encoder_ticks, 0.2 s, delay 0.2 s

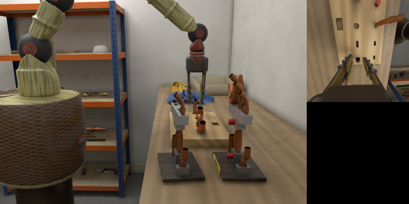R joints -16 29 27 74 5 50 95, 670 198 116, -1 6 -100, -99 -13 1, 35. Torso joints 260. Camera 691 -920 345, -18 96 -22, 98 18 -2
1871,2378,2351,2890,2105,2616,3129,35,260

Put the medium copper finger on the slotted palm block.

1871,2379,2354,2892,2105,2608,3129,35,260
